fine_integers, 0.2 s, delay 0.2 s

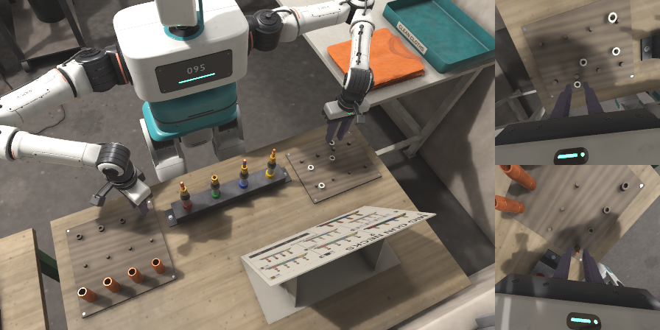R 333 -253 50, 0 0 -100, -87 -50 1, 27. L 308 402 45, 0 0 -100, -8 -100 0, 30. Base. Camera 831 -149 991, -47 22 -85, 37 93 3
33335,-25329,4979,27137,-15730,-32,2663,30841,40176,4534,31352,-1265,-1,2973,0,0,0

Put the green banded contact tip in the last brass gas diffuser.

33293,-25304,3474,27147,-15733,-3,2663,30863,40187,4532,31352,-1263,0,2973,-1,3,2
